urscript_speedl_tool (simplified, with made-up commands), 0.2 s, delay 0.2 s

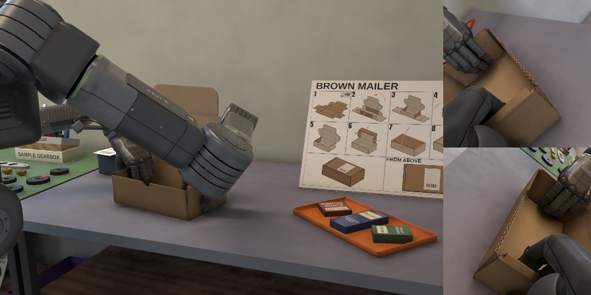R -67 403 1171, 1 100 0, -80 1 60, 15, tips 16 34 122, 21 64 125, 4 65 124, -13 65 121, -28 65 109. L -246 403 1311, -1 100 0, -74 -1 67, 3, tips 14 -39 122, 18 -57 124, 3 -56 122, -12 -56 120, -27 -58 109. Base. Camera 427, -1 22 97, 100 4 0

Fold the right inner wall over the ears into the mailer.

right: speedl(in_tool([0.002, 0.000, -0.003, 0.00, 0.00, 0.00]), a=5)
right: rq_move(254)
right: set_thumb([0.000, 0.000, 0.000])
right: set_index([-0.001, -0.005, -0.001])
right: set_middle([0.004, -0.005, -0.006])
right: set_ring([0.004, -0.007, 0.000])
right: set_little([0.000, 0.000, 0.000])
left: speedl(in_tool([0.000, 0.000, 0.000, 0.00, 0.00, 0.00]), a=5)
left: rq_move(255)
left: set_thumb([0.000, 0.000, 0.000])
left: set_index([0.000, 0.000, 0.000])
left: set_middle([0.000, 0.000, 0.000])
left: set_ring([0.000, 0.000, 0.000])
left: set_little([0.000, 0.000, 0.000])
set_base([0.000, 0.000, 0.00])
